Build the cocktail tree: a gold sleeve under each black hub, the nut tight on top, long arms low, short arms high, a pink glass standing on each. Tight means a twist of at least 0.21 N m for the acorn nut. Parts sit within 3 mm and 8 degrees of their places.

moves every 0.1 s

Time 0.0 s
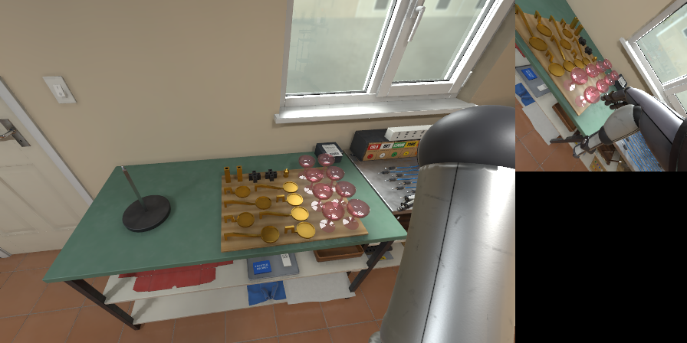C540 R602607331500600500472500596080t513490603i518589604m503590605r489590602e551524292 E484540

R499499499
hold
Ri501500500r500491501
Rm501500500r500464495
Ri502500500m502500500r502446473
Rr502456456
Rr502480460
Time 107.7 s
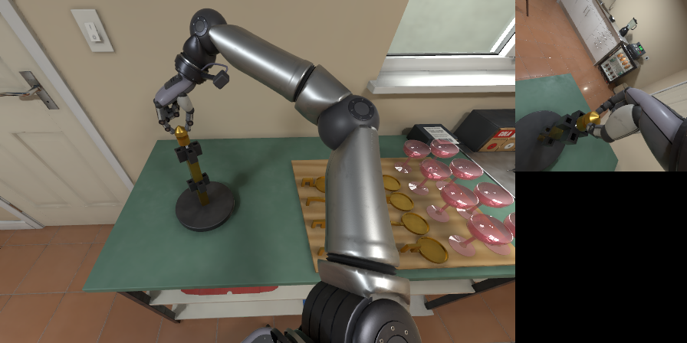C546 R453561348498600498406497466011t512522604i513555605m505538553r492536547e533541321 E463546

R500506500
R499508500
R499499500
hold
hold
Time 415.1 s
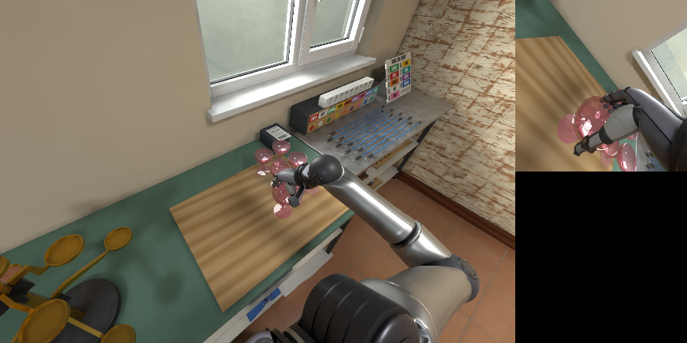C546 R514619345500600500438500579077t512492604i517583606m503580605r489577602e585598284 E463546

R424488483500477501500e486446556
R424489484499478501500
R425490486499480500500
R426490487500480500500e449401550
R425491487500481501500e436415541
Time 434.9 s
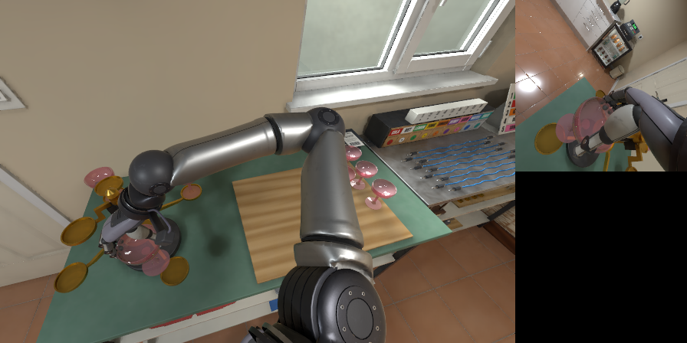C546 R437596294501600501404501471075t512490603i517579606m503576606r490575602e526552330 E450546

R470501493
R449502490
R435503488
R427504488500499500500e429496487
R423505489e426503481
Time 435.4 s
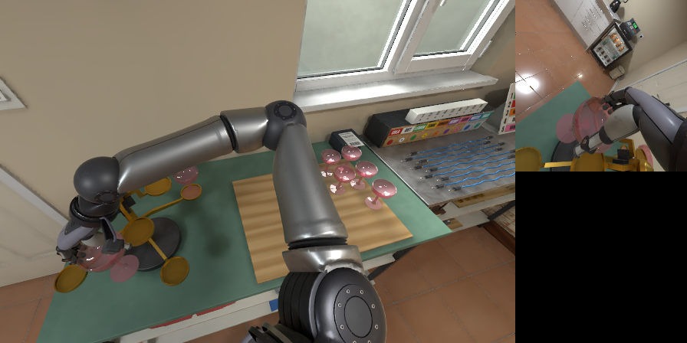C546 R416597290502600501405502470075t512490603i517579606m503576606r490575602e505547328 E450546

R422507491e429509476
R422509493501499500500e431514470
R425512498
R431515502501499501500
R448518506500499501500
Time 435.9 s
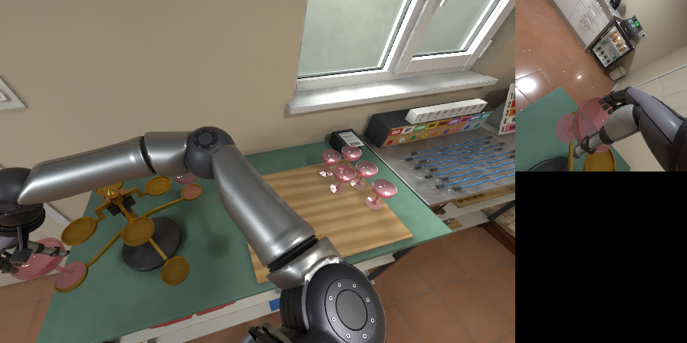C546 R382602289503600502405503469075t512490603i517579606m503576606r490575602e475554315 E450546

R467517507
R484512506
R494505503501500501500
R499501501
hold
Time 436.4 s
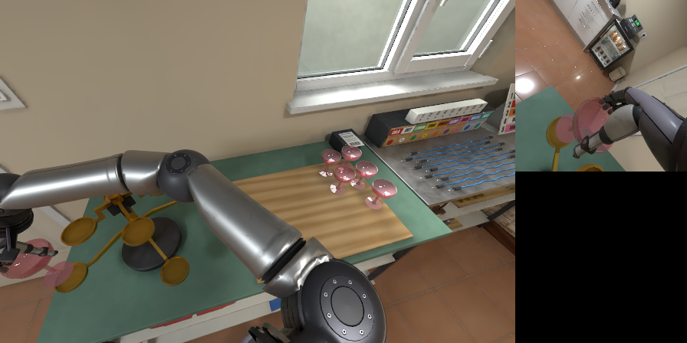C546 R373607291502600502405503468075t512490603i517579606m503576606r490575602e467559309 E450546

hold
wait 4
R501499498
R502499498
hold
R501499499
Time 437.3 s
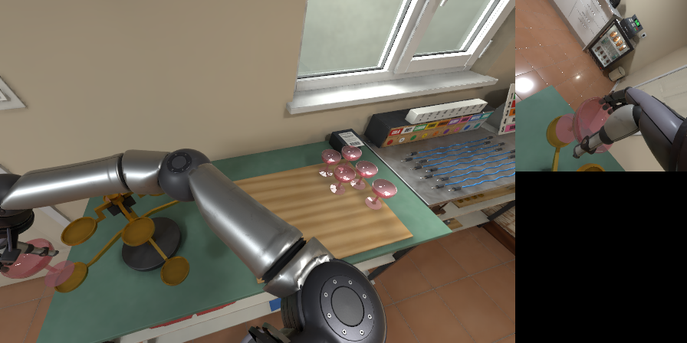C546 R374607291502600502405503468075t512490603i517579606m503576606r490575602e468559309 E450546

hold
hold
R500506499501500500500
R500514499502500499500
R500520498503500499500
R500522499
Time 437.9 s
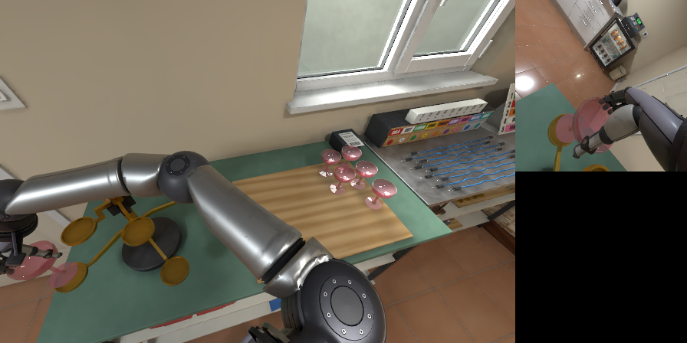C546 R373611291503600504405504468075t512490603i517579606m503576606r490575602e467560309 E450546

R501519499e498511501
R501515499
R501508499
hold
hold
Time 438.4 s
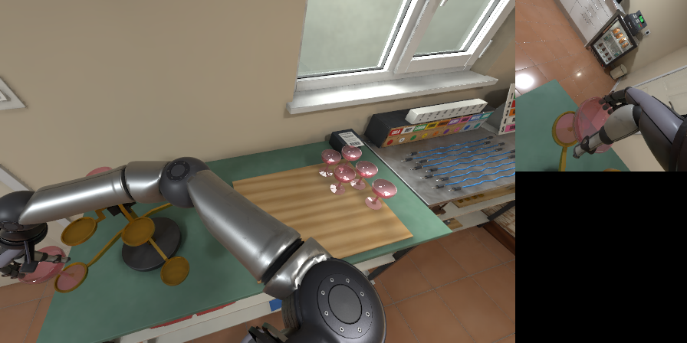C546 R373617291503600505405504468075t512490603i517579606m503576606r490575602e467563309 E450546

hold
Rt500507502i499499501m501494500r500499500
Rt501500500i500499500m500499500r500499500
Rt500499500i500501500m500501500r500502500
Rt499498499i500502500m500503500r500503500
Rt499496498i500504500m500504500r500505500
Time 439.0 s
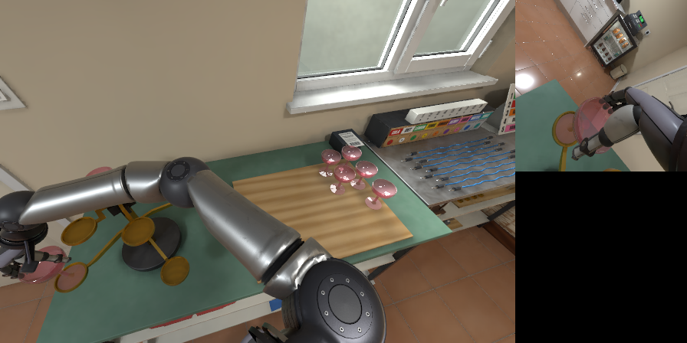C546 R374617291503600505405504468080t513487602i517582606m503578606r489577602e467563309 E450546

Rt499493496i500510497m500512500r500512500
Rt500492495i500513495m500517496r500515497
Rt500496498i500510495r500515496
Rt501501500i501508496m500508496
Ri501505497r500505498
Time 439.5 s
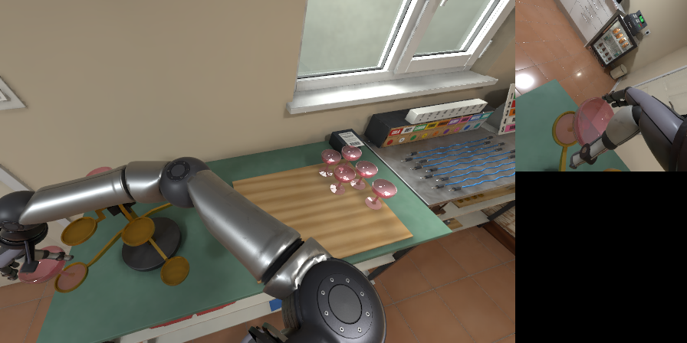C546 R374617291503600505405504468080t513481599i517592603m503596602r489596599e467563309 E450546

Ri500504497
Ri500504497
Ri500504497
hold
hold
hold
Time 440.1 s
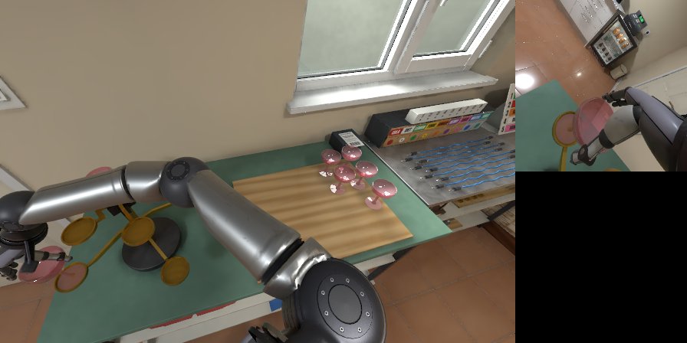C546 R374617291503600505405504468080t513483599i517593603m503596601r489597598e467563309 E450546

R500488499
R501476500
R508465505500503500500
R518462514500506500500i500503498
R533461525500511500500i500503498e535472525
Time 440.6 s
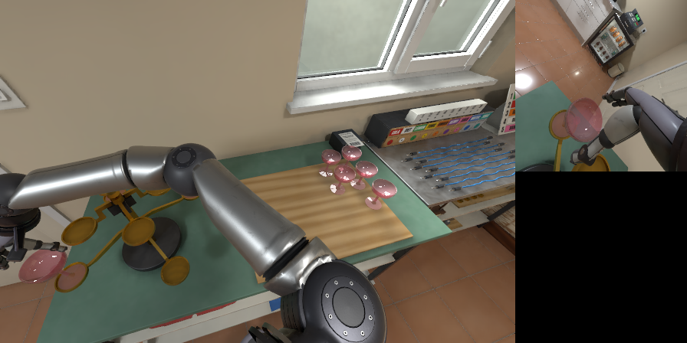C546 R377605294503600505404504472080t513483599i517593603m503597601r489597598e470557311 E450546

R544461534500515500500i500503498e547471530
R553463538500519501500i500503498e556472531
R558467539500520500500i500503498e560475527
R561473538499521500500i501503498e563479523
R562477537499521500500i501503497e564483518
